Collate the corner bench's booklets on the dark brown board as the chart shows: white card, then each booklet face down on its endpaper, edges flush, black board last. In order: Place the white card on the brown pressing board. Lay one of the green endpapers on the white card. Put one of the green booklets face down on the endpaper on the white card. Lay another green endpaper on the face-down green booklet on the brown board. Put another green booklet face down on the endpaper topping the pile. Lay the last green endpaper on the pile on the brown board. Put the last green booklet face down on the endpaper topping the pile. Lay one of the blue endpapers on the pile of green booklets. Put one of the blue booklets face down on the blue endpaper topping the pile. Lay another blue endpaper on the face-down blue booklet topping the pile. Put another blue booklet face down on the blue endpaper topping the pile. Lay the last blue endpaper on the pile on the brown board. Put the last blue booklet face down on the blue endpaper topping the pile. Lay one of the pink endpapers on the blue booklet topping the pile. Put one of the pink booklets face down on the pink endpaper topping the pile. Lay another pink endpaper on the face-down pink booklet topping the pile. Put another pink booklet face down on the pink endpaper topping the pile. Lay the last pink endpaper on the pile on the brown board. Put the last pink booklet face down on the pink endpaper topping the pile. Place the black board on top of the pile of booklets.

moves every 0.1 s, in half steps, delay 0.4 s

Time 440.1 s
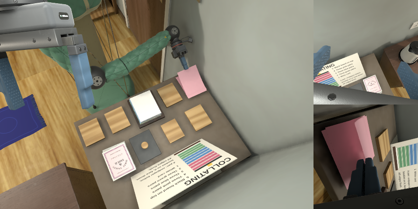C568 R549739405542538417517407467001e427711374 L463566278511569428402521506110e536539414

R469458478e456532509
R446470465e430546502
R425474457e406554502
R404480446e393552489
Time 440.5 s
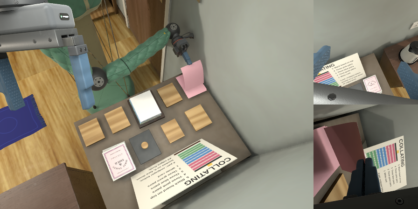C568 R551721402545516412507401486001e425713374 L463566278511569428402521506110e536539414

R392482443e392540469
R392488441e386538477
R390492439e384532475
R388496439500502500500e387518461
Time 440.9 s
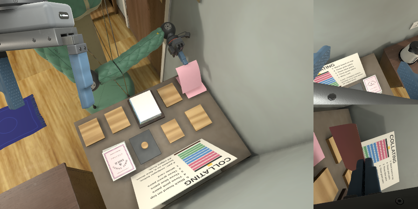C568 R539715395544515412507401486001e407723374 L463566278510569428402521506110e536539414

R380500431504502502500e384506445
R375504428510502505500e378500443
R371504426512502507500e374496446
R390504441512502505500e393492456
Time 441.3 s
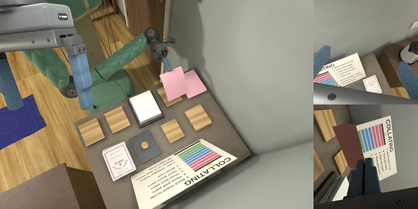C568 R517713382544515412507401486001e383729367 L463566278511569428402521506110e536539414

R417502455510502503500e420490467
R452500475506502504500e455492483
Re488496493
hold
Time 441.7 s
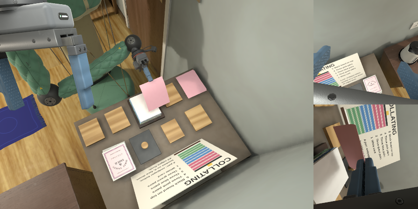C568 R495714369543522413510403480001e363729358 L463566278511569428402521506110e536539414

hold
hold
R498498502
hold
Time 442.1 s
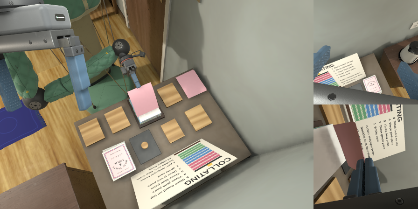C568 R483714362542528414512404475001e352728354 L462566277511569428403522506110e536539414

R500500504
hold
hold
hold
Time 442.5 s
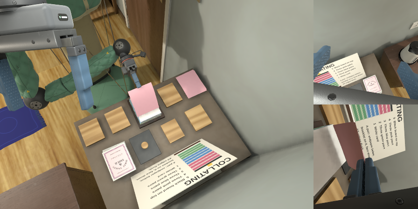C568 R484715362542528413512404475001e352728354 L463566278511569428402521506110e536539414

hold
R500520502508500504500
R500546500516500507500
R500564500525500511500
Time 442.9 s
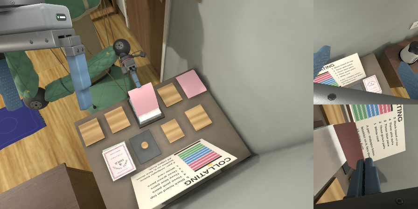C568 R484715362542528413512404475001e352728354 L463566278511569428403521506110e536539414

R500568502529500514500e495506518
R497570512537500518500e497508522
R491566521539500518500e498512528
R491552521533500516500e499512524
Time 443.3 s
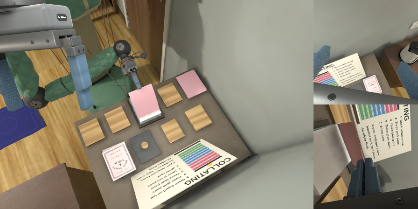C568 R484720362541534415515406469001e351729356 L463566277511569428403521506110e536539414

R495536514527500512500
R496522508519500509500
R496514506512500505500
R498506504
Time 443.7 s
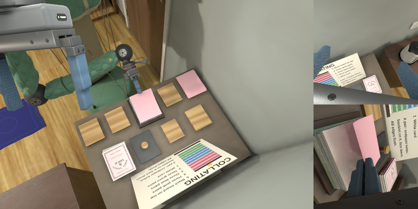C568 R483734364535558426525418448001e349731361 L463566278511569428403521506110e536539414

hold
hold
hold
hold
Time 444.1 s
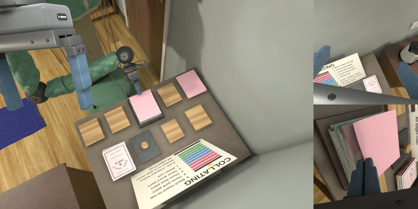C568 R483741365531570436530429437001e349732365 L463566278511569428403521506110e536539414

hold
R500498502
hold
hold
R500498502500500500514
R500498502500500500513
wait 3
R496496508
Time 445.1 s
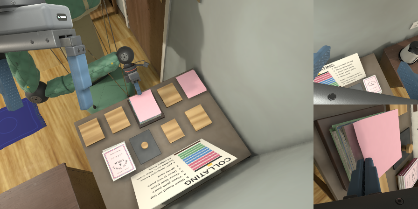C568 R483741366531571436530429436010e349732365 L463566278511569428403521506110e536539414

R493496516
R491496521
R493494518
R497476510496500498500
R500456502492500496500
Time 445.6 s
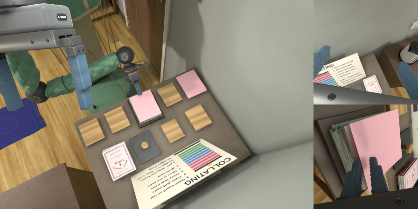C568 R483741366531571436530429436014e349732365 L463566278511569428403521506110e536539414

R500444498490500495500
R500446498490500495500
R500464500
R500484502496500500500
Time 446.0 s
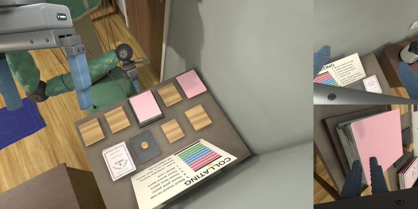C568 R481738369531569435530428438014e349733366 L463566278511569428403521506110e536539414

R500496502
hold
R498498498502502496510e502496492
R493496480507516482500
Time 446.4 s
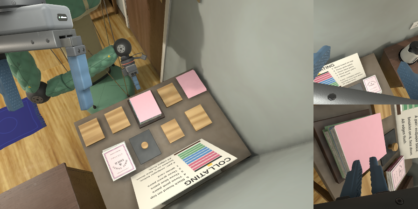C568 R481729368533565431528424441014e351732364 L463566277511569428403521506110e536539414

R485496459512530467500
R478496441519542453500
R476496429523548445500
R473496420524554436500e453512549
